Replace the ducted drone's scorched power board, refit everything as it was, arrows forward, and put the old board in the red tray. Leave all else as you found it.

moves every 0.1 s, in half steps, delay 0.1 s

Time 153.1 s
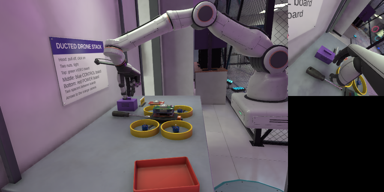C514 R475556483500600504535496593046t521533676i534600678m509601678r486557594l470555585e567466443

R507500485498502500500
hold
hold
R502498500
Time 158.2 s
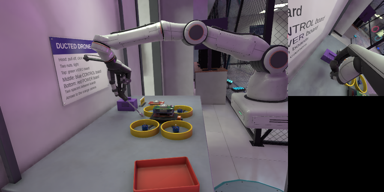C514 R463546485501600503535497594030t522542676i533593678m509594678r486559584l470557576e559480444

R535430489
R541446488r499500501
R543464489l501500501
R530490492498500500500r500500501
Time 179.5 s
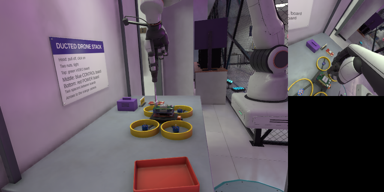C514 R513519458501600500493500600025t521542676i534587678m509590677r485561580l469560572e622429437

R506496501499400504500
R504494501501414504500
R504496501501430504500
R504496503499438504500
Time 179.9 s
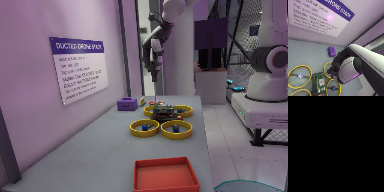C514 R513519458501600500431501572025t521542676i534587678m508590677r485561580l469560572e640428439

R504496503499442504500
R502494502499448504500
R502494502500454502500
R501496504500458502500
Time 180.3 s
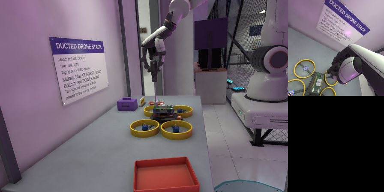C514 R513519458501600500407501538025t521542676i534587678m508590677r485561580l469560572e644428439

R501496504500458502500
R502496502500458502500
R502496502498458502500
R502496502498456502500
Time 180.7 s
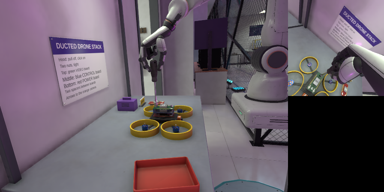C514 R513519458501600501400501507025t521542676i534587678m508590677r485561580l469560572e643428439

R502496502500456502500
R502496502500456502500
R500496502498454502500
R500498502498448502500
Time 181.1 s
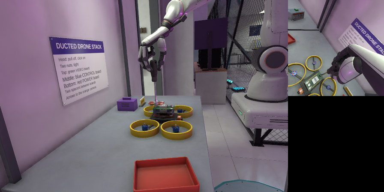C514 R514519458500600501402500478025t521542676i534587678m508590677r485561580l469560572e639428440

R500498502500442500500t504526492
R502498502500438500500
R502498502498428500500
R502500502498418500500
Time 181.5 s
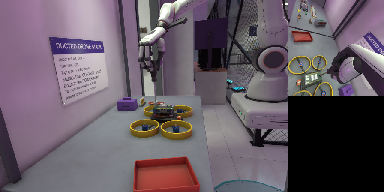C514 R513518458499600501425500434025t522542676i534587678m508590677r485561580l469560572e625429446

R500500502500410498500
R500500500500406498500
R502502500498406498500
R502502500498424498500
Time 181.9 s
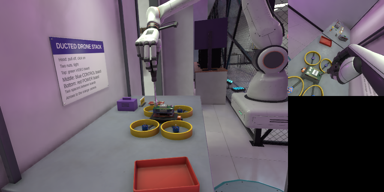C514 R513518458498600500483500401025t522542676i534587678m508590677r485561580l469560572e606436453

R502502500501446496500t503518495i498489496m500492497
R502500500501476496500t501505499i499497499m500498499
R502498500501502496500t500499500i500501500m500501500
R502498500500520498500t500499500i500501500m500502500
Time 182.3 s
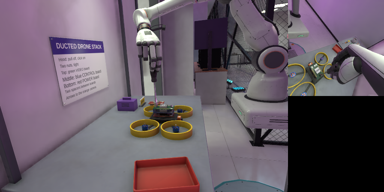C514 R513519459499600500515500401027t522541677i534587678m508590677r485561580l469560572e599439455

R504498501500530500500t500499500i500502500m500502500
R504498501500544500500t500498500i500502500m500502500
R504496501500560500500t500494500i500508500m500506500r500499502l500499502
R504496501500578502500t500492500i499512500m500509500r501496505l500498505
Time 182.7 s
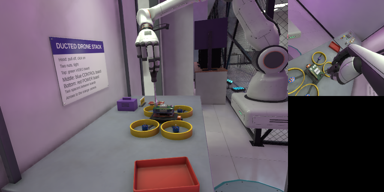C514 R513519458501600500488500401032t521539677i534590678m508593678r485561580l469560572e607435453

R504496501500590502500t500495500i499510500m500506500r500497509l502496506
R504496499500588502500i499505500r500499506l501499505
R502496498499586504500r500500504l500500505
R502496498501578504500r500500503l500500504
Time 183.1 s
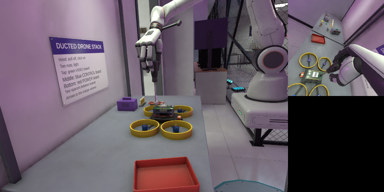C514 R513519458502600500431501428047t521533677i533601678m508600678r486558588l469557579e625429446

R504496499501568504500i500499500r500500503
R504496501502558502500r500500503l501500502
R502498498502554502500r500500503l501500502
R502498498502552502500
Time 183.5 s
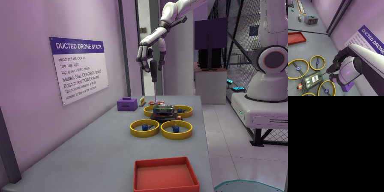C514 R513519459501600499405501470046t521533677i533600678m508600678r486558591l469556583e637428440

R502498498502548500500r500499502l500499501
R502498498502544500500l500499501
R502498498502540500500
R502498498502542500500
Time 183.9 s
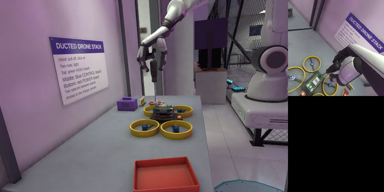C514 R513519458500600499400500505046t521533677i533600678m508600678r486557594l469555585e643428438

R502498500502542500500
R500498500502542500500
R500498500500542500500
R500500498500542498500
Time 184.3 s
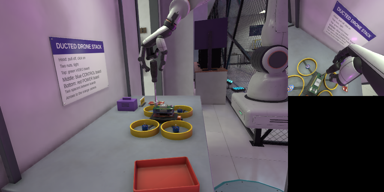C514 R513518458500600499407500537046t521533677i533600678m508600678r486557594l469555585e645428439

R502500498502544498500
R502500500502554498500
R500500500502566498500
R500500500500574498500
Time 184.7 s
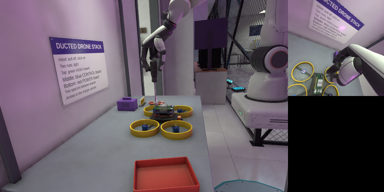C514 R513518458499600499427500569046t521533677i533600678m508600678r486557594l469555585e639428439

R500500500500586498500
R500502500501594496500
R500502498501600496500
R500502498499598496500
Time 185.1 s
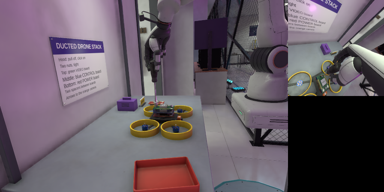C514 R513518458498600499485500599046t521533677i533600678m508600678r486557594l469555585e621430437

R502502500499602496500
R502504502499602494500t500502500i500498500m501499500
R502504502499604496500t500505500i500495500m501496500
R502504500496602497500t500505500
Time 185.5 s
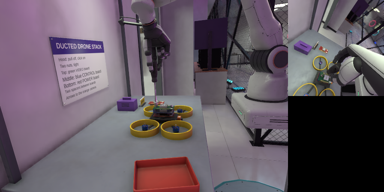C514 R513518459499600501558500581045t521534677i533599678m509600678r486557594l469555585e597439436

R502502500496588497500t500501500i500499500m499500500
R502502500496564497500t500508498i500496499m499497499r500501498l501500498
R504502501496540497500t500503500i500496500m500497500r500501500l501500500
R504500501498520498500t500503500i500495500
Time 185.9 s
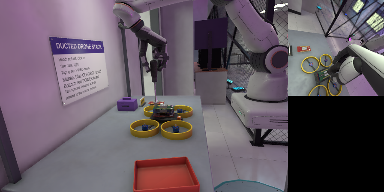C514 R513518458499600501594500535034t522540676i533594678m508596677r486557593l470555584e586446440

R502500500498508500500t500501501i500496500m500497501r500500501l500500501
R502500500t500503500i500495500m500496500
Rt500503500i500495500m500495500
Rt500499500i500495500m500495500
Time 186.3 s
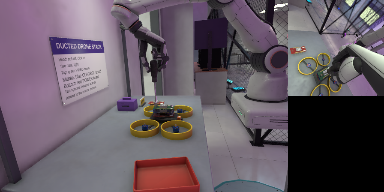C514 R513518458500600500596500529027t522542677i533589678m509592678r486557594l470555585e585446441

R504498501500498500500t500507498i500498499m500498499r500500499l500500499
R504498501500480500500t501517495i499495497m500495497r500500496l501500496
R502496500500458500500t502524493i499493497m500493496
R504494499502432502500t502520495r500500496l501501496
